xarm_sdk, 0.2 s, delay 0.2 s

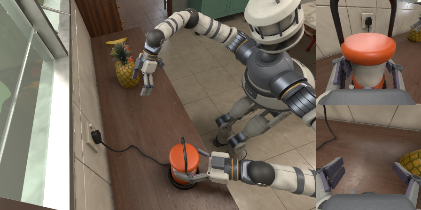R 620 -133 146, 48 13 -87, 17 -98 -5, 120. L 567 253 128, 81 -53 -25, -55 -83 0, 78. Camera 663 434 716, -13 -60 -79, -95 31 -8
right.set_servo_cartesian([619.9, -132.6, 146.4, -176.8, -29.4, 8.4])
right.set_gripper_position(850)
left.set_servo_cartesian([567.0, 253.4, 128.1, -179.6, -75.4, -33.8])
left.set_gripper_position(555)

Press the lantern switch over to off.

right.set_servo_cartesian([619.7, -132.8, 146.5, -176.9, -29.4, 8.4])
left.set_servo_cartesian([564.6, 254.1, 125.8, -179.8, -76.6, -33.6])
left.set_gripper_position(488)
